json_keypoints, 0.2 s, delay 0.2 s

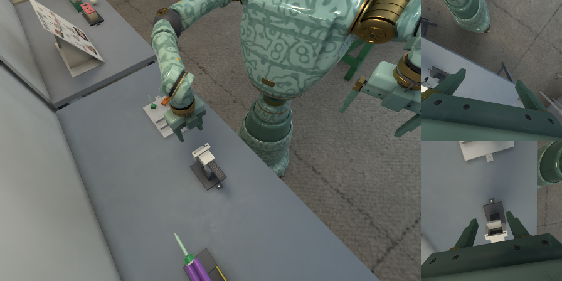R 549 -68 189, 0 -1 -100, -96 28 0, 62. L 338 335 338, 0 0 -100, 0 100 0, 110. Base. Camera 773 239 736, -37 -36 -85, -61 79 -7
{"right": {"points": [548.4, -67.8, 309.2, 588.2, -80.2, 189.3, 509.2, -56.8, 189.0]}, "left": {"points": [337.9, 335.2, 457.6, 337.7, 400.0, 337.5, 337.9, 270.0, 337.7]}, "base": [0.0, 0.0, 0.000]}

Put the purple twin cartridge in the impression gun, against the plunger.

{"right": {"points": [500.6, -142.4, 271.7, 540.1, -154.6, 151.7, 461.1, -131.2, 151.6]}, "left": {"points": [337.5, 334.2, 458.0, 337.4, 399.1, 337.9, 337.6, 269.1, 338.0]}, "base": [0.0, 0.1, 0.000]}
